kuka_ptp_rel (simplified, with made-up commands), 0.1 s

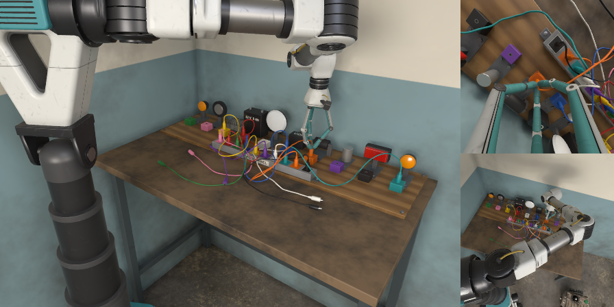R joints 78 79 -102 91 87 -66 -64, 462 -601 78, 0 1 -100, 23 97 1, 1, tips 0 -6 199, 7 4 200, -6 3 200. Torso joints 457. Base. Camera -655 -488 608, 88 13 -46, 14 -99 -1

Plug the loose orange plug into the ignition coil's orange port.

PTP_REL {A1 -0.25, A2 -0.17, A3 -0.07, A4 -0.22, A5 0.02, A6 0.30, A7 -0.05}
GRIP(0.0)
